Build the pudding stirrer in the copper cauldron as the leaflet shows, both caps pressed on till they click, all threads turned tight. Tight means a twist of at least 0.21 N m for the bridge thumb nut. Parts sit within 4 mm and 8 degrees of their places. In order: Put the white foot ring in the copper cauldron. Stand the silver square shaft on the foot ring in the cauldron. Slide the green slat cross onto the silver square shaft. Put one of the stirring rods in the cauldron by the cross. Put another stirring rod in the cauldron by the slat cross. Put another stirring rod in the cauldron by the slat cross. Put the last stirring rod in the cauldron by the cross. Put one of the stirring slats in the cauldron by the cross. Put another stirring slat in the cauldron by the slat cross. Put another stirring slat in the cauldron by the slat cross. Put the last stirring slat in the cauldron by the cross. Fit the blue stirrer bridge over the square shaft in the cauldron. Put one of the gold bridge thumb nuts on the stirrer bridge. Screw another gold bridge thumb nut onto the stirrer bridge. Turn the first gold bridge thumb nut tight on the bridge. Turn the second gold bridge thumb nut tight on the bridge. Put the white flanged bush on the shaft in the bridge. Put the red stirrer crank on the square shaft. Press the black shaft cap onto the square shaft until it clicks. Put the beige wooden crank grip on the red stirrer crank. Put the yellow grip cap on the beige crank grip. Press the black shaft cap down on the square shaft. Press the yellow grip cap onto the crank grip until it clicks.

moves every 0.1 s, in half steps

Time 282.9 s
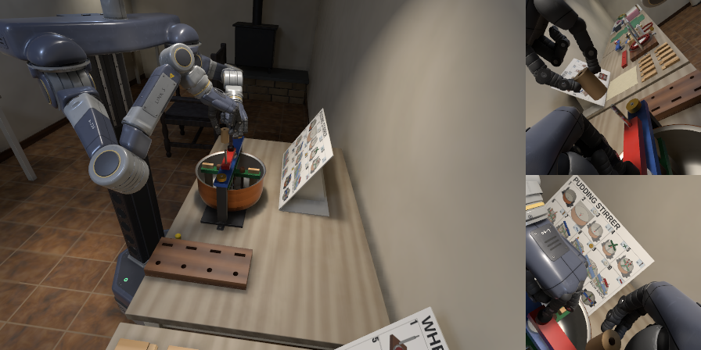C535 R478591438501600502597498524019t515530624i524563626m506564625r490542558l479541552e428587372 L481613460504596473486527595000t521456580i517452624m507457574r490460566l478461560e471587574

L500508500
L500494500
L497476499
L496462500
L496464500i500501500
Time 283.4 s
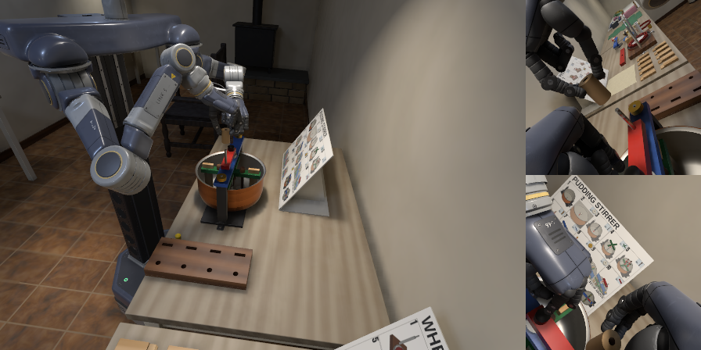C535 R479591438501600502597499524019t515530624i524563626m506564625r490542558l479541552e429587372 L482609460503597476485524596000t521456580i517450625m507457574r490460566l478461560e474584573

L496472500
L496484500i500501500
Li500501500
hold
hold
